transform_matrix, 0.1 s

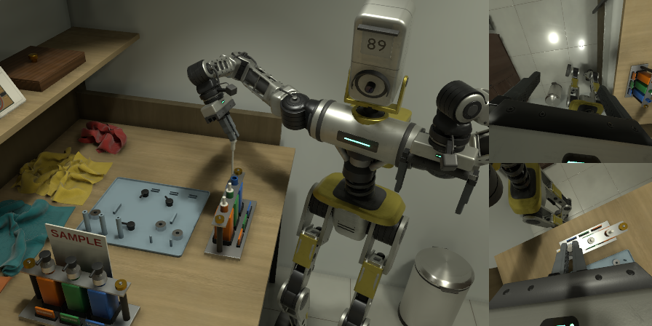R 208 -346 310, -8 52 -85, 99 15 0, 9. L 369 236 443, 0 0 -100, 0 -100 0, 110. Base. Camera 1176 293 977, -71 -44 -55, -54 84 4
right matrix: -0.134 0.988 -0.079 0.208 0.839 0.155 0.521 -0.346 0.527 0.004 -0.850 0.310; gripper: 0.009
left matrix: 1.000 0.000 0.001 0.369 0.000 -1.000 -0.001 0.236 0.001 0.001 -1.000 0.443; gripper: 0.110
base: 0.000 0.000 0.000

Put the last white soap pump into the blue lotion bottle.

right matrix: -0.161 0.982 -0.103 0.203 0.832 0.191 0.520 -0.341 0.530 -0.002 -0.848 0.306; gripper: 0.007
